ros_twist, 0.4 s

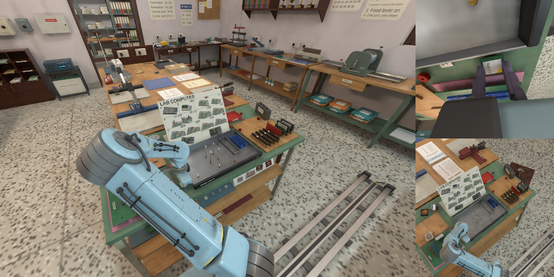R 499 -14 23, 1 -1 -100, -100 1 -1, 28. Base. Camera 13 139 667, 67 -41 -62, -52 -85 0

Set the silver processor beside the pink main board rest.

twist: {linear: {x: 0.003, y: 0.001, z: -0.008}, angular: {x: 0.00, y: 0.00, z: 0.00}}
gripper: {position: 0.000}
cmd_vel: {linear: {x: 0.000, y: 0.000}, angular: {z: 0.000}}
